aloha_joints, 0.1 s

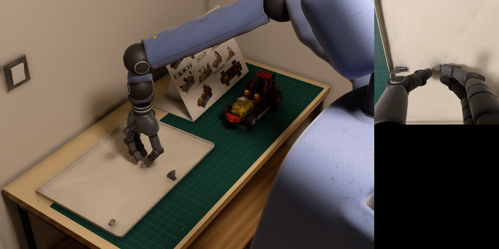R joints 95 20 -114 86 -68 6 143, 830 -65 48, 0 1 -100, 97 22 0, 18, tips 0 -21 177, 15 20 178, -15 19 178. Torso joints 780. Base. Camera -299 648 1151, 63 -50 -59, -62 -78 -1
[1.654, 0.357, -1.987, 1.506, -1.186, 0.102, 2.499, 0.12, 0.000, -0.021, 0.177, 0.015, 0.020, 0.178, -0.015, 0.019, 0.178, 0.780, 0.000, 0.000, 0.000]

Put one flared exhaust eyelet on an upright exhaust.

[1.643, 0.351, -1.993, 1.501, -1.186, 0.089, 2.500, 0.12, 0.000, -0.021, 0.177, 0.015, 0.019, 0.179, -0.015, 0.019, 0.178, 0.780, 0.000, 0.000, 0.000]
